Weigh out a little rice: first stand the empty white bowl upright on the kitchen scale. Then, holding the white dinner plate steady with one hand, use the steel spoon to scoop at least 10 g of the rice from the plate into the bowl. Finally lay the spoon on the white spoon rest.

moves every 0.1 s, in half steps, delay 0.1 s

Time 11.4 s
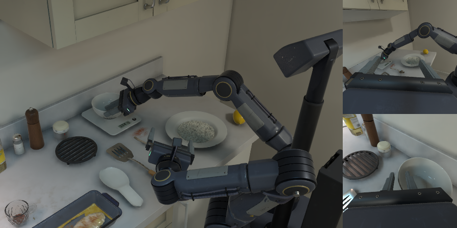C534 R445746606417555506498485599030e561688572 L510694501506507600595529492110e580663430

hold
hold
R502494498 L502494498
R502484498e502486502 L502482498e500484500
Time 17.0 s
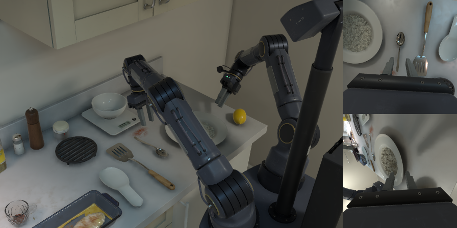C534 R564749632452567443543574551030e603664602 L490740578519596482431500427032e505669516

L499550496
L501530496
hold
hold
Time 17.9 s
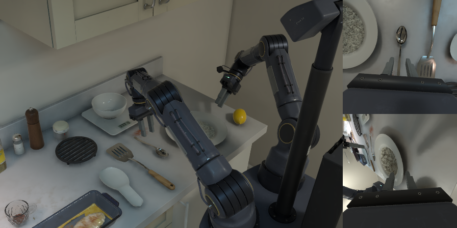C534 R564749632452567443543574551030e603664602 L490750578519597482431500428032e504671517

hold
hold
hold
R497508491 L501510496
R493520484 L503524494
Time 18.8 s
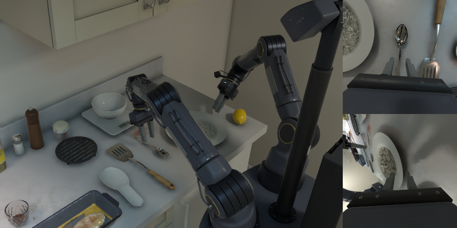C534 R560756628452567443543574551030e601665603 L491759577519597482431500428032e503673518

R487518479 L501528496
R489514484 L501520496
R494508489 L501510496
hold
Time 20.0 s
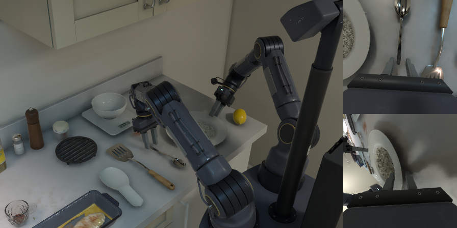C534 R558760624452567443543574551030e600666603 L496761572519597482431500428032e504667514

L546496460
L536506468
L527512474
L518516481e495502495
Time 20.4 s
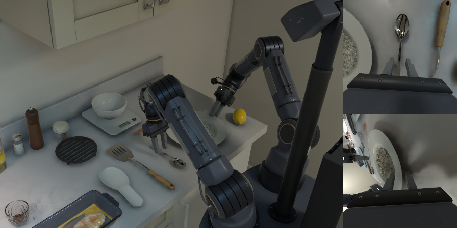C534 R558760624452567443543574551030e600666603 L505762565518597482431500428032e506661510

L513516486
L508510491
L505502495
hold
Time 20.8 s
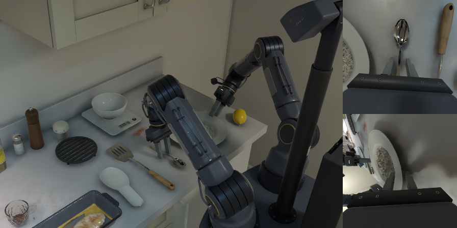C534 R558760624452567443543574551030e600666603 L507764562519597482431500427032e505662510

hold
R500498498500500500496
hold
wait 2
R499498496500500500496
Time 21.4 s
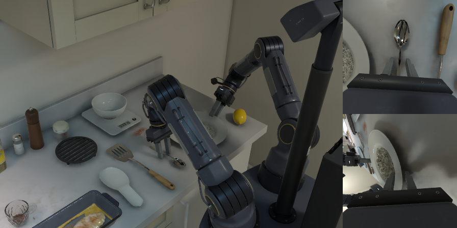C534 R558760624452567443543574551026e600666603 L507764562519597482431500428032e505662510

hold
R500498498502500500496
R500498498
R500498498500500500496
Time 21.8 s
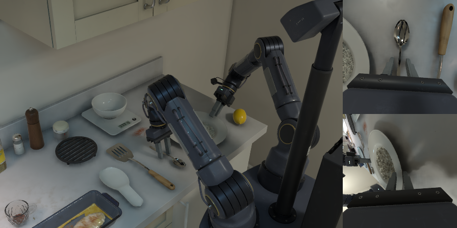C534 R558760624452567443543574552018e600666602 L507764563519597482431500428032e505662510

hold
R501498496500500500496
hold
R499496496500500500497
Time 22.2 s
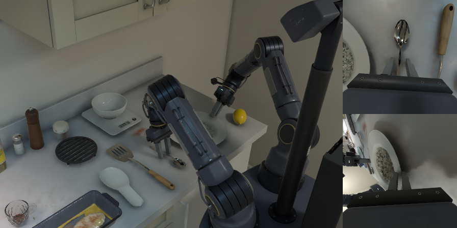C534 R558760624452567443543574551011e600666603 L507764563519597482431500428032e505662510

hold
hold
hold
R500500498500500500497
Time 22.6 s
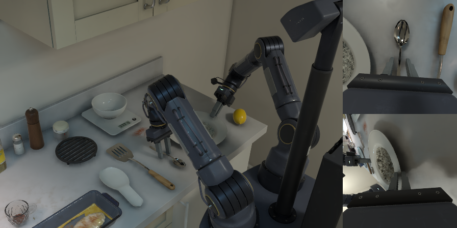C534 R558760624452567443543575551009e600666603 L507764563519597482431500428032e505662510

hold
hold
hold
R500500498
R500502498
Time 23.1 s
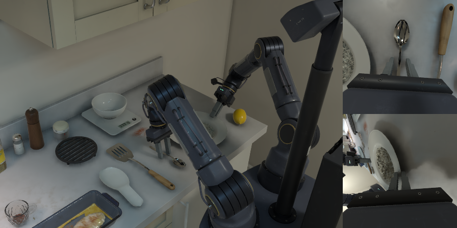C534 R558760624452566442542575551009e600667603 L507764562519597482431500427032e505662510

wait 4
L500498498500500500468
hold
hold
hold
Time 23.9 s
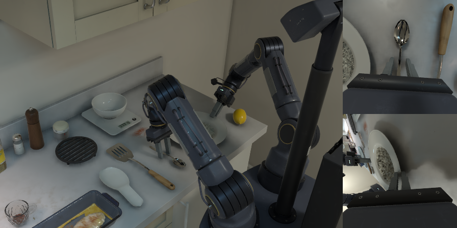C534 R558760624452566442542575551009e600667603 L507764563519597482431500428023e505662510

hold
hold
hold
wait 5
L500482498
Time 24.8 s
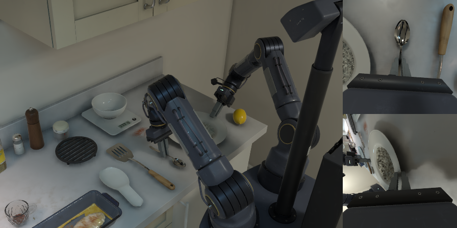C534 R558760624452566442542575551009e600667603 L507764563519597482431500428007e505662510

L500460498
L500436498
L502422500502498498500
L510428514509496496500
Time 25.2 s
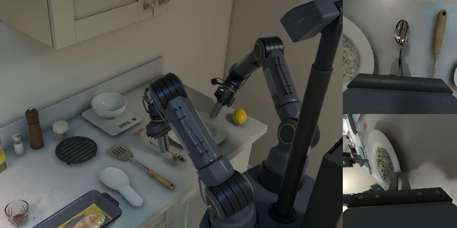C534 R558760624452566442542575551009e600667603 L507755563519597483431500427007e507656505

L517452531518494491500
L524480547525492486500
L530500556531490483500
L530508560533488484500
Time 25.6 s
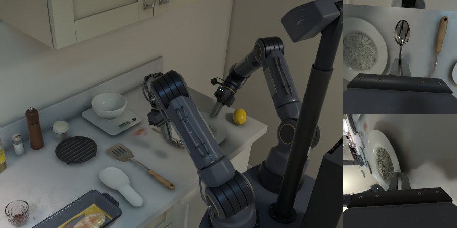C534 R558760624452566442542575551009e600667603 L511746571527596497436516425007e506655502

L525502562533486484500
L522498561533484486500
L520494560533482488500
L514490559531480487500
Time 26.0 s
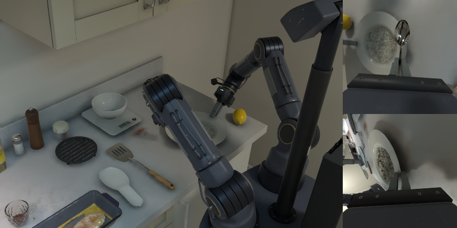C534 R558760624452566442542575551009e600667603 L517747584536590523447540426007e502657501

L509486561531478487500
L506482558530478489500
L500480555530476491500
L495478552528474491500
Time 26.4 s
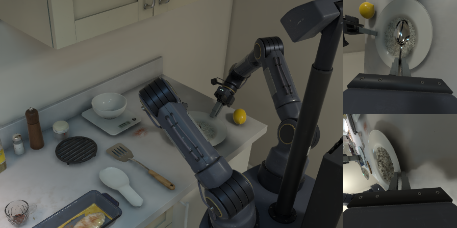C534 R558760624452566442542575551009e600667603 L519744598538579548463561430007e499660500

L493476548526474490500
L490476545526472492500
L486474544523470494500
L481474539521468494500
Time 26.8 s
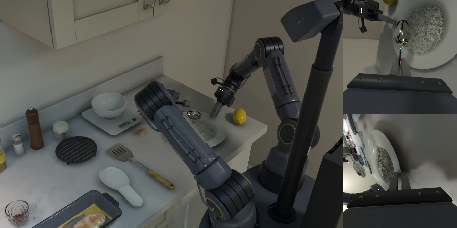C534 R558760624452566442542575551009e600667603 L517739609530566569481575437007e497662500

L479474535519468495500
L477478528517466497500
L478480522515464497500
L477482516513464498500
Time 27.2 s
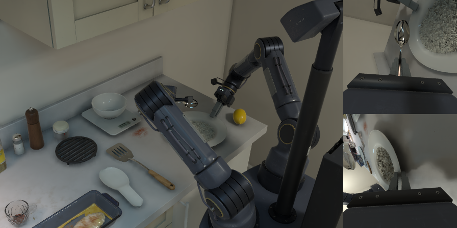C534 R558760624452566442542575551009e600667603 L513734616513555583499583445007e499661501

L476486510509464497500
L479490502506462499500
L483494495502462500500
L486498485498460502500
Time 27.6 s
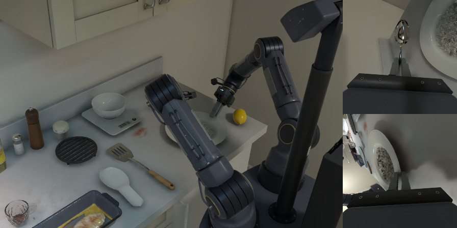C534 R558760624452566442542575551009e600667603 L508732619491550586514586452007e509655506

L488502477496462501500
L494506466491462503500
L500510457487464504500
L507512448483466505500
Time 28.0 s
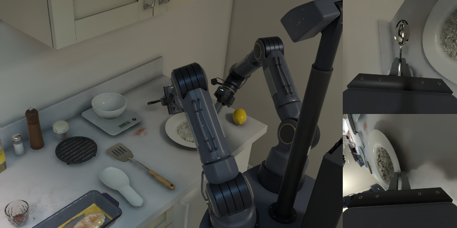C534 R558760624452566442542575551009e600667603 L506733614467553578526585454007e530648511

L510514443479468506500
L516514436476470508500
L518522434476474508500
L516546448481482505500
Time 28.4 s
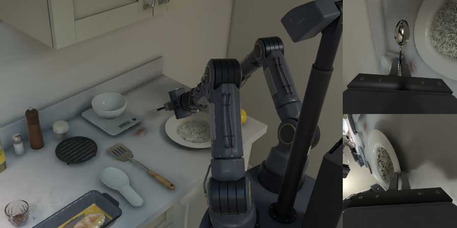C534 R558760624452566442542575551009e600667603 L508736601448561559534579448007e549645512

L509564473489492502500
L504562489
L503544494498500500500
L503522496
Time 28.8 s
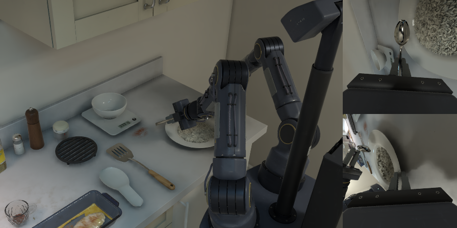C534 R558760624452566442542575551009e600667603 L509748596443564552535576445007e552650518

hold
hold
hold
L507514495e514510513
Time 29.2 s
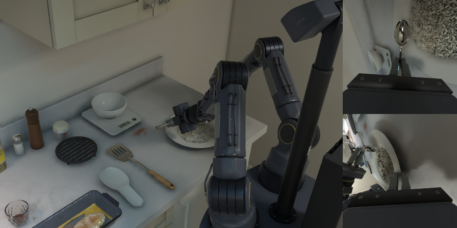C534 R558760624452566442542575551009e600667603 L510750596443565551535575444007e552651518

L516530491
L535526484
L553514477
L564502473
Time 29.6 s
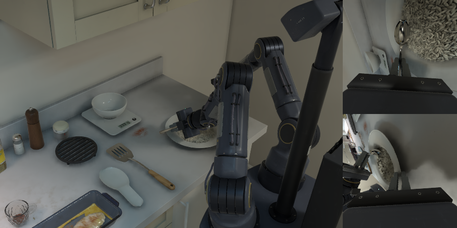C534 R558760624452566442542575551009e600667603 L517755594443564551535575445007e558652520

L566500471
L567500469
L564500471500498498500
L564500473497498495500
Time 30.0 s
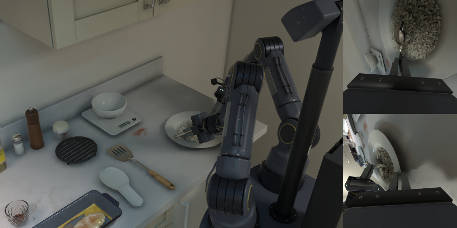C534 R558760624452566442542575551009e600667603 L531755588444565551536575445007e565650517

L560500474492496490500
L542500479489494484500
L527500485484492477500
L514500490481490472500
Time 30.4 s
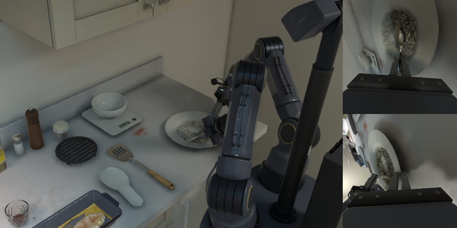C534 R558760624452566442542575551009e600667603 L541756583449575543546566441007e561647514

L512500492481490470500
L507502493481490470500
L505500493481490468500
L503502492482490466500
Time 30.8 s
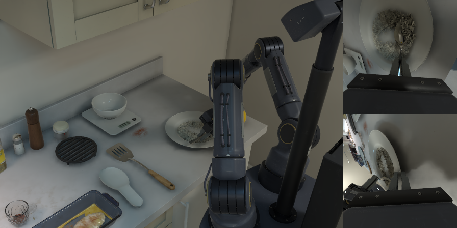C534 R558760624452566442542575551009e600667603 L542756582465590527564544437007e545647514

L505502493482490466500
L505504493484490465500
L505504493486490465500
L503504492486492465500
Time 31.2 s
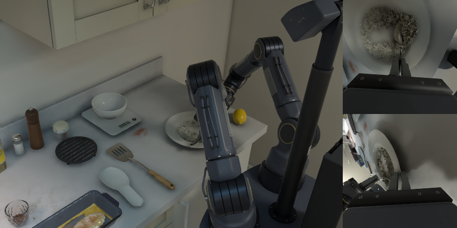C534 R558760624452566442542575551009e600667603 L544757581488598513576518438007e529651515

L503504494486492465500
L501502494486492465500e421546500
L499498496488494465500e411556496
L494496499492494464500e408564490
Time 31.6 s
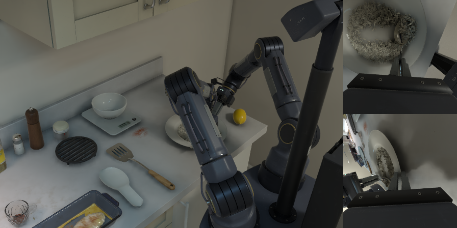C534 R558760624452566442542575551009e600667603 L544758580513599502581491442007e512661515

L492494501495494462500e411570484
L490492500495494462500e416578483
L486490501495492462500e424580482
L477488502497490469500e439566477
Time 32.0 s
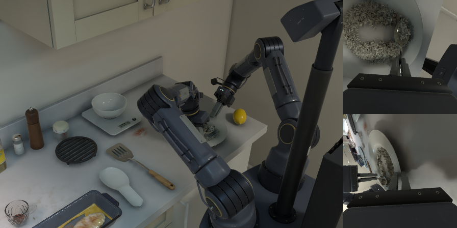C534 R558760624452566442542575551009e600667603 L541756581540592499577466447007e495676511

L464484506502486480500e454546473
L443474510507480497500e472510466
L423466512510474512500
L410460512513470519500
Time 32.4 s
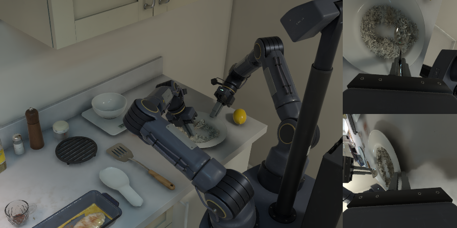C534 R558760624452566442542575551009e600667603 L530751584543590509583464457008e488679504

L406460514513468519500
L404458515513468519500
L404462515511468520500
L401470519507468518500
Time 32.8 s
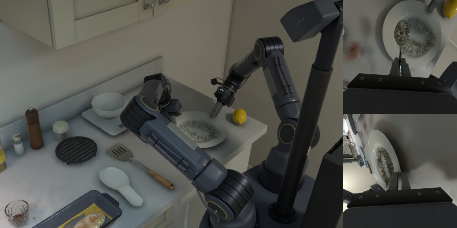C534 R558760624452566442542575551009e600667603 L509743588526593526595480476008e487671496

L396478524501468514500
L394486526498468514500
L393488527496468513500
L395488528496468513500
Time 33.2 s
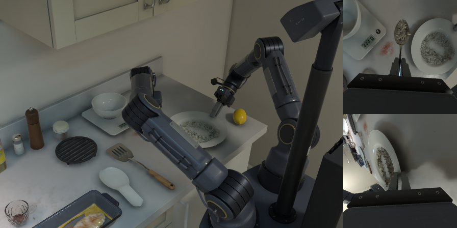C534 R558760624452566442542575551009e600667603 L486739594510595529599489499008e489672499

L396490526498468514500
L402490523498470514500
L413490521498474512500
L436490515498480510500
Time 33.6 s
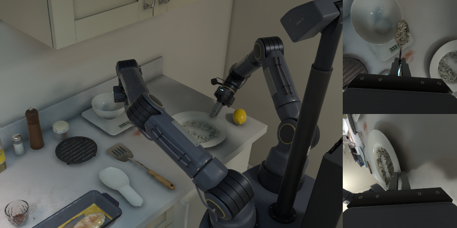C534 R558760624452566442542575551009e600667603 L465737600496596527598498521008e492677509

L458494509499486508500
L479496502499492504500
hold
hold
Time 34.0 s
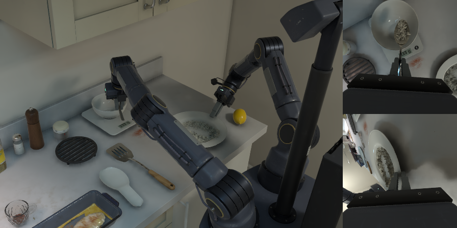C534 R558760624452566442542575551009e600667603 L459737601491596526596502528008e494680513

hold
hold
hold
L498498498497500506500
